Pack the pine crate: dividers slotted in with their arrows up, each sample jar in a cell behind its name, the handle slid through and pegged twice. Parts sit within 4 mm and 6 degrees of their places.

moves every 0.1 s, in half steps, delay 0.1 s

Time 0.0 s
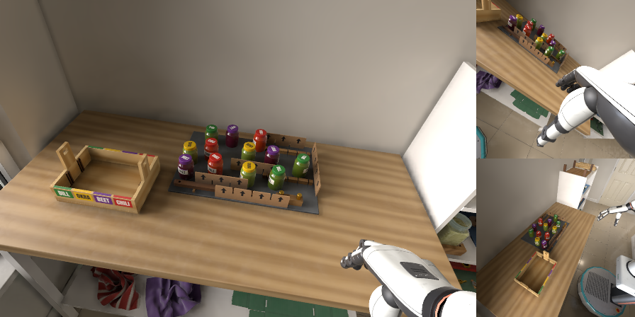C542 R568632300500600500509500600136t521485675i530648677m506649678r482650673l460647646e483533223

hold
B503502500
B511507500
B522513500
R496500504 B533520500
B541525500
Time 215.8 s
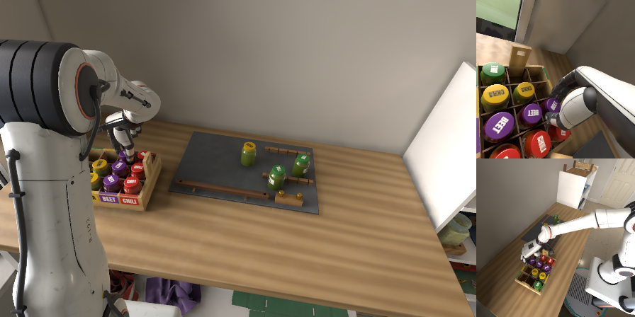C542 R418662429498600499434499575038t522535677i535594679m509595678r485561580l469559572e451543321

Rt500498500i500503500m500503500
Rt500492500i499510500m500508500r500497504l501498504
Rt500490499i499512499m500510500r501496505l500498504
Rt500493500r500498508l501497508
Ri500503500r500499505
Rr500500504l501500504
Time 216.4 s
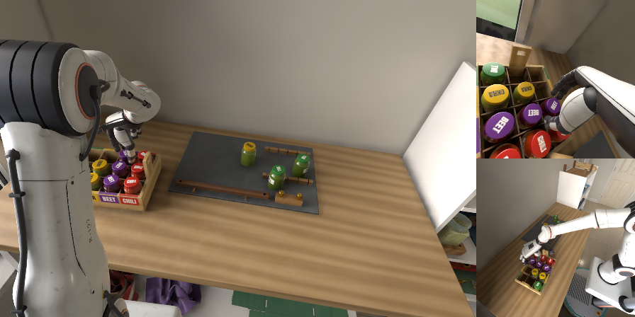C542 R418662429498600499434499575060t522525676i534607678m509606678r486557587l469556579e451543321

Rt500501500m500501500r500500503l501500503
R500488497r500500503
R500468497r500500503l500500502
R511450500r500500503l500500502
R527438503
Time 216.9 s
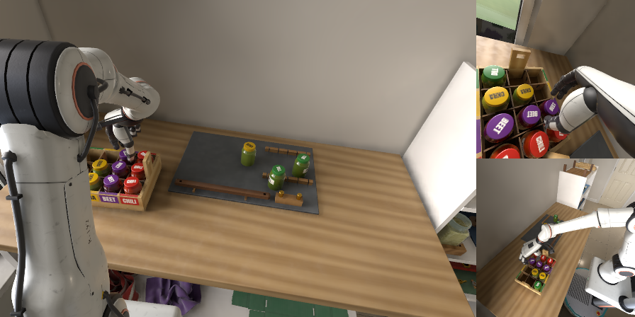C542 R418658429498600500434499575060t522526677i534607678m509607678r486557592l470556584e451542319

R553450508500502500500
R580476512
R599498514
R604506515499502499500
R601506515
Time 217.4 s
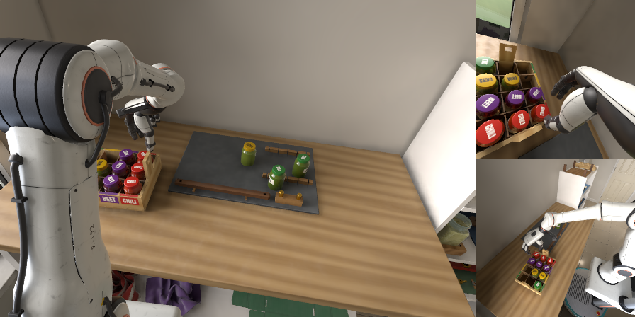C542 R437650432497600500435498576060t522526677i534607678m509607678r486557594l470556585e456541317

R599506514500502500500
R602506514500504500500
R604506515
R599506514500502497500
R599506514
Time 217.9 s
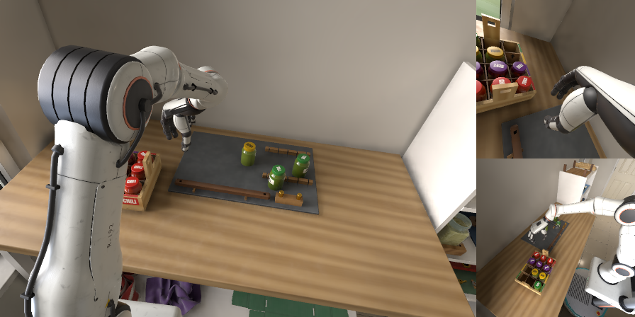C542 R465652437497600500437498577060t522526677i534607678m509607678r486557594l470556585e465545324

R598506515500502497500
R600506517
R601506515500502497500
R601504515501504499500
R599504514
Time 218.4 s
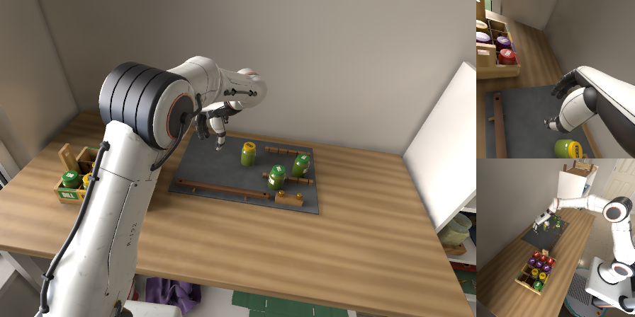C542 R492654443499600500438499578060t522526677i534607678m509607678r486557594l470556585e476553332

R599506514500502497500
R595506515500502497500
R591504514
R580504512501502499500
R558504508
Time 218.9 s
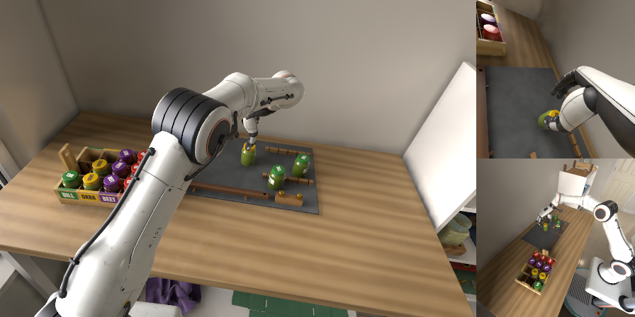C542 R519656447499600500439500579060t522526677i534607678m509607678r486557594l470556585e489566339

R534502505501502499500
R513498501
hold
hold
hold
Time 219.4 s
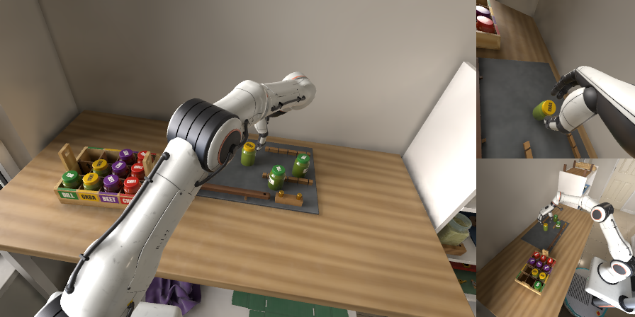C542 R525656449499600500440499580060t522526677i534607678m509607678r486557594l470556585e494571341

hold
hold
R496498499
hold
hold
hold
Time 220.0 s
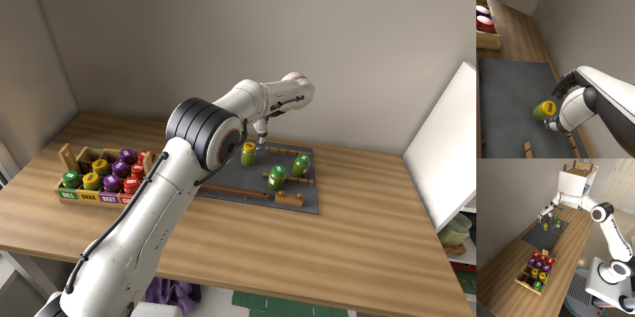C542 R525656449499600500440499580060t522526677i534607678m509607678r486557594l470556585e494571341

R499508499t500505500i500494500m500495500
R499520499
R499528499t499505500i500494500m500495500
R500524497t499504500i500494500m500495500
R498514496t500504500i500494500m500495500
Rt500504500i500494500m500495500
